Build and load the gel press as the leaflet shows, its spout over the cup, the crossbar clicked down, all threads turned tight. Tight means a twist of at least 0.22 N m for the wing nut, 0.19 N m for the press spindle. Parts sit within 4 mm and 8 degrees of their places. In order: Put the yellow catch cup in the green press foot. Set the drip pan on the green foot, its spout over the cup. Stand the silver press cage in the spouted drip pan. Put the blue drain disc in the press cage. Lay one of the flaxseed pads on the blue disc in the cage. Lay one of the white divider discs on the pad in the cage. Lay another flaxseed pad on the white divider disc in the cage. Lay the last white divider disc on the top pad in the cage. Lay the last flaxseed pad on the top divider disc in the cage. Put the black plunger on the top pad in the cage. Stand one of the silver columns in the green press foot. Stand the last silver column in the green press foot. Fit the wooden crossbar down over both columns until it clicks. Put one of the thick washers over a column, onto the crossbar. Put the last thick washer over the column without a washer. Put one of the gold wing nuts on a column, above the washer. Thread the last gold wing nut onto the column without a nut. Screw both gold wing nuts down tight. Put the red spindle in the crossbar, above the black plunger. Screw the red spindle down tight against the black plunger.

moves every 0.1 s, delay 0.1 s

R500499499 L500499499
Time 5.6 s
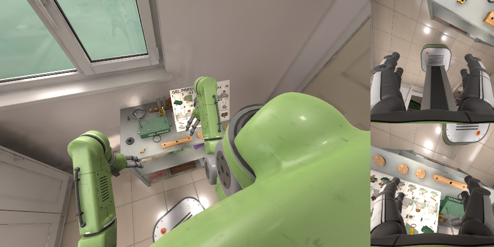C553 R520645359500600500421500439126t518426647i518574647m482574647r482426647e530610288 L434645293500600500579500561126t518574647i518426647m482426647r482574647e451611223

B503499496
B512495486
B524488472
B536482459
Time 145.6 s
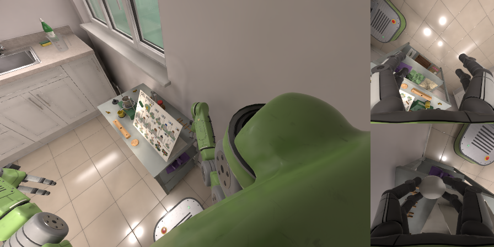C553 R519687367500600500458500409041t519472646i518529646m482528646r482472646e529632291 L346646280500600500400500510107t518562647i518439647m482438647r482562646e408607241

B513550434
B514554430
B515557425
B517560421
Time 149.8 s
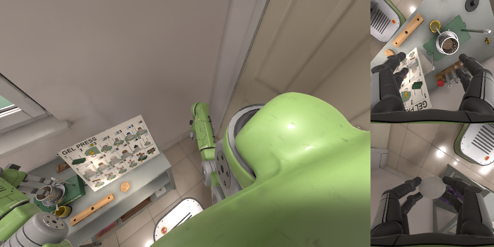C553 R519688366500600500458500409041t519472646i518528646m482528646r482472646e528632289 L346646280500600500400500510107t518562647i518439647m482438647r482562646e407607240

Ri501489497m501488497r501511497 B502523499
Ri501489497m501488497r501510497 B502530499
Ri501489498m501488497r501510498 B503535500
Ri502489498m502488497r502511498 B503541499
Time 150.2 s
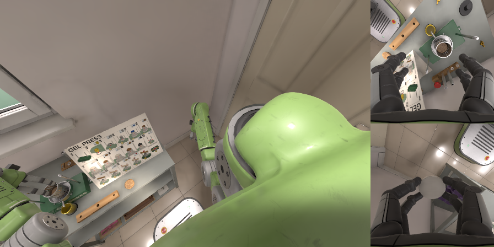C553 R519688366500600500458500409041t519471646i518528646m482528646r482472646e529632290 L346646280500600500400500510107t518562647i518439647m482438647r482562646e408607240

Ri502489498m502489497r502511498 B504546499
Ri502489497m502489497r502511498 B504551498
Ri502489497m502488497r502511498 B504555499
Ri502489497m502488497r502511497 B504559498
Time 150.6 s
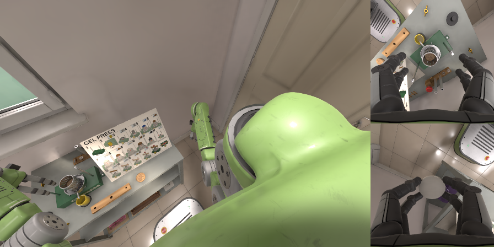C553 R519688366500600500458500409041t519471646i518528646m482528646r482472646e527632288 L346646280500600500400500510107t518562647i518439647m482438647r482562646e406607239

Ri502489497m502489497r502511497 B505562498
Ri502489497m502489497r502511497 B505565498
Ri502489497m502488497r502511497 B505568499
Ri502489497m502489497r502511497 B505570498
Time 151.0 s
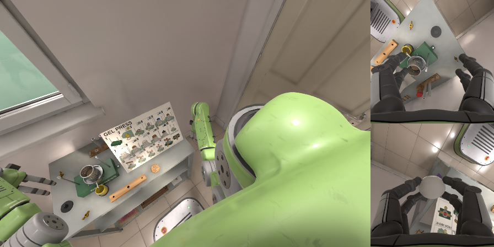C553 R519688366500600500458500409041t519471646i518528646m482528646r482472646e529632290 L346646280500600500400500510107t518562647i518439647m482438647r482562646e408607241

Ri502489497m502489497r502511497 B506570498
Ri502489498m502489497r502511498 B506571498
Ri502489498m502488497r502511498 B506571498
Ri502489497m502488497r502511497 B505571498
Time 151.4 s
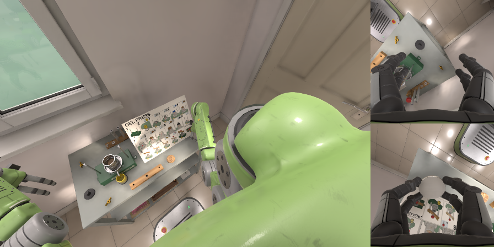C553 R519687367500600500458500409041t519471646i518528646m482528646r482472646e527632288 L346646280500600500400500510107t518562647i518439647m482438647r482562646e405607239

Ri502489497m502489497r502511497 B505569498
Ri502489497m502489497r502511497 B505567498
Ri502489497m502489497r502511497 B505565498
Ri502489497m502488497r502511497 B505562499
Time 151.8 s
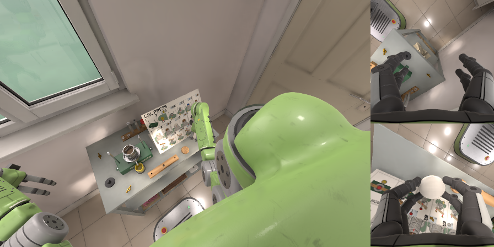C553 R519687367500600500458500409041t519471646i518528646m482528646r482472646e527632289 L346646280500600500400500510107t518562647i518439647m482438647r482562646e406607239

Ri502489497m502488497r502511497 B505558499
Rt499507499i502489497m502488497r502511498 B504554499
Ri502489497m502489497r502511498 B504550498
Ri502489497m502489497r502511497 B503545498
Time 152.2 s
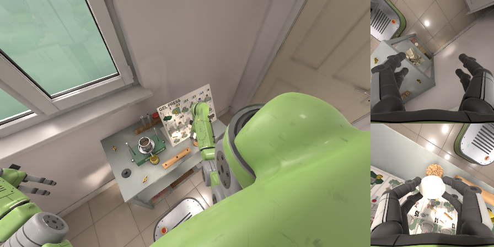C553 R520687367500600500458500409041t518471646i518528646m482528646r482471646e529632289 L346646280500600500400500510107t518562647i518439647m482438647r482562646e407607240

Ri502490497m502489497r502511497 B503539499
Rt500508498i502490498m502489497r502511497 B502533499
Ri502490498m502489497r502511497 B502527499
Ri502490498m502489497r502511497 B502521499
